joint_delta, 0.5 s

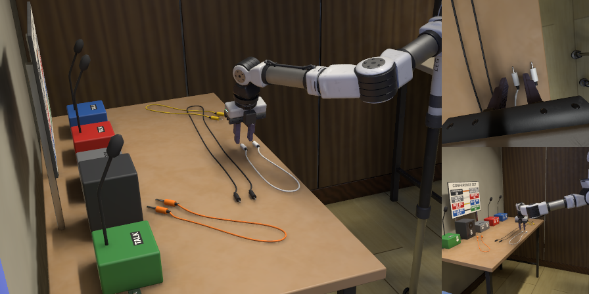R joints -15 76 92 85 -83 -75 30, 726 -327 37, -4 -24 -97, -99 17 0, 30. Torso joints 648. Base. Camera 1509 1010 703, -43 -81 -41, -87 49 -5

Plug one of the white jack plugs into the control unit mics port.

R500488507496514510486500
